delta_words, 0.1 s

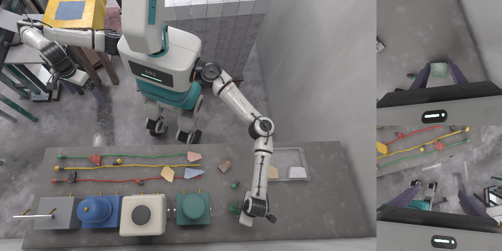R -421 795 480, 0 100 0, -93 0 37, 128. L 261 1080 36, 0 100 0, -34 0 -94, 58. Camera 1120, 1 92 40, 100 -2 0

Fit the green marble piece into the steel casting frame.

R right 0 L up 11 tipaway 0 close 10
